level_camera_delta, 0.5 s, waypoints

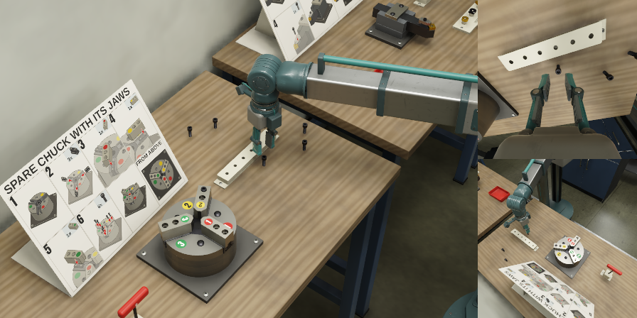R 54 1314 1322, 0 100 0, 79 0 61, 28. Base. Camera 1390, 0 72 70, 100 1 0

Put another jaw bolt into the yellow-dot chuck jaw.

R502534500500483500500
